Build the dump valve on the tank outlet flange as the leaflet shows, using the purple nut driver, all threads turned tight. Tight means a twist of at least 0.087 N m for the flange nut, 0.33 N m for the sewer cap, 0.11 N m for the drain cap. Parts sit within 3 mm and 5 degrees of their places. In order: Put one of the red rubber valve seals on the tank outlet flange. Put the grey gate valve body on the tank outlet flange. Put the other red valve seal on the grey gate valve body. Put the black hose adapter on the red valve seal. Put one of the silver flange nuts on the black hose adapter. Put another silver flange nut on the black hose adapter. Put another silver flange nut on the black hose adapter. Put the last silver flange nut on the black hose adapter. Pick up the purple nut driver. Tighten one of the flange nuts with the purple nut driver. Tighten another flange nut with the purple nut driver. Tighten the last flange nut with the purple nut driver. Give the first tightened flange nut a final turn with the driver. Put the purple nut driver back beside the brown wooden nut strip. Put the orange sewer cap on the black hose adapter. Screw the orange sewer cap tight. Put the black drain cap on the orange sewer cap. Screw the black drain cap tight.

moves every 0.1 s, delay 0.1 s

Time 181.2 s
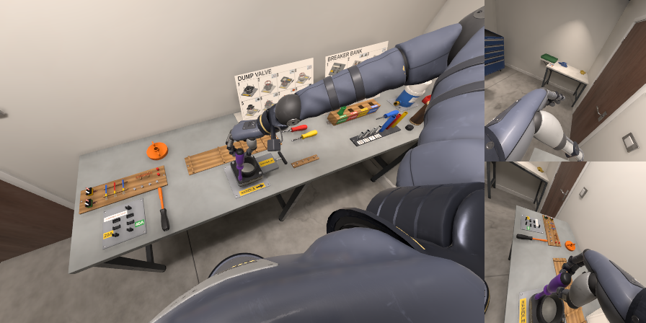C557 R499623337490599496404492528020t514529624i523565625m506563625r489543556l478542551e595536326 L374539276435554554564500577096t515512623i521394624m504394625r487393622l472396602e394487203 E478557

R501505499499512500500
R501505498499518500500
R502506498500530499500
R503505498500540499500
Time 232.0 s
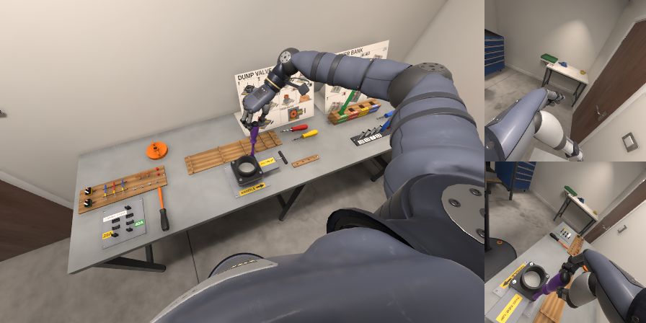C557 R512622365494600492411491454020t515530624i524566626m506562625r489543556l478542551e590560330 L374538276435554554564500577096t515512623i521394624m504394625r487393622l472396602e395487202 E478557

R500507499
Ri497482494m500492497
hold
hold
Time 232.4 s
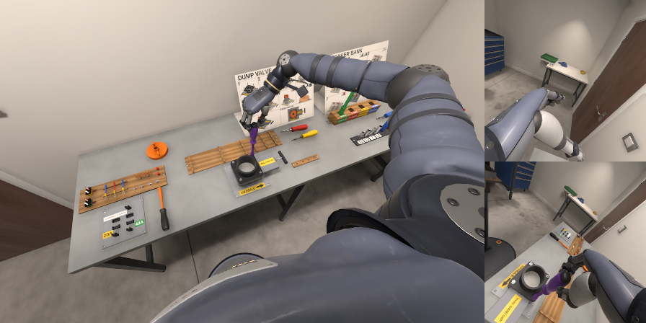C557 R512623366494600493412491454019t515530624i524566626m506563625r489543556l478542551e589560331 L374538276435554554564500577096t515512623i521394624m504394625r487393622l472396602e394487203 E478557

R503507501500522499500
R504508500500543499500e537492478
R505507497499545500500e535486478
R504507497499537500500e522487485
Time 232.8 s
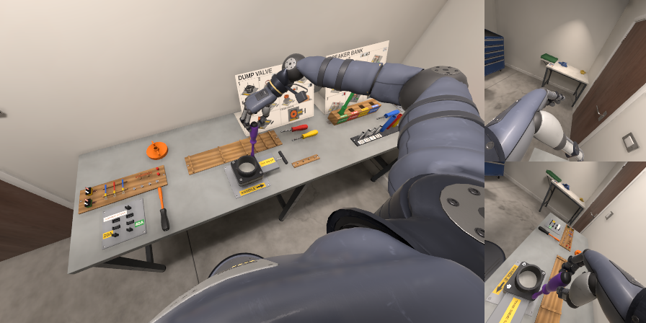C557 R512623366493600495402492483019t514530623i525566626m506563625r489543556l478542551e597559326 L374539276435554554564500577096t515512623i521394624m504394625r487393622l472396602e395487202 E478557

R502508499500533500500e515489489
R501508499500531500500e512489491
R501508498499528500500e507488495
R502508498499525499500
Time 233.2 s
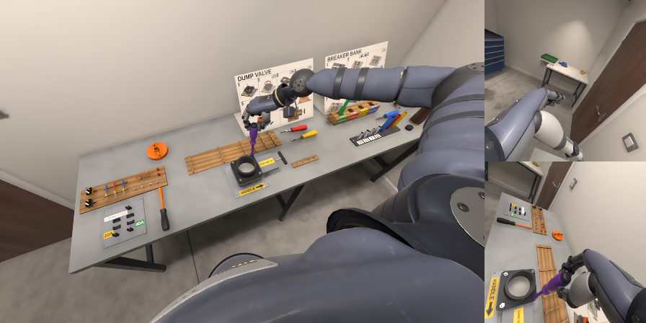C557 R512624366491600500406491533019t514530623i525566626m506563625r489543556l478542551e604553321 L374539276435554554564500577096t515512623i521394624m504394625r487393622l472396602e394487203 E478557

R502508498499524499500
R502508498499525499500
R502508498499529500500
R502508499499533500500
